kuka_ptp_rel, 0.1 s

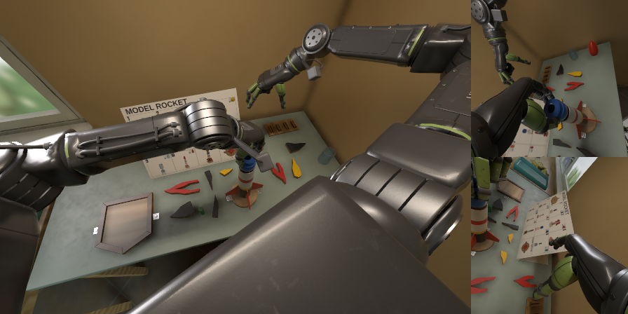R joints -21 102 9 100 129 -50 -54, 423 -402 273, 0 0 -100, 62 78 0, 96, tips 15 -12 123, 24 106 124, 6 106 125, -10 40 66, -22 39 60. L joints 84 -6 -86 106 62 -66 40, 282 -221 279, 1 0 -100, -26 96 -1, 36, tips 15 -18 124, 23 -69 125, 6 -68 125, -10 -43 56, -22 -42 51. Torso joints 479. Base. Camera 82 -44 675, 46 -31 -83, -56 -83 0

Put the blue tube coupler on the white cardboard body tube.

L: PTP_REL {A1 -0.17, A2 0.06, A3 -0.20, A4 0.10, A5 -0.25, A6 0.10, A7 0.09}
L: GRIP(20.8)
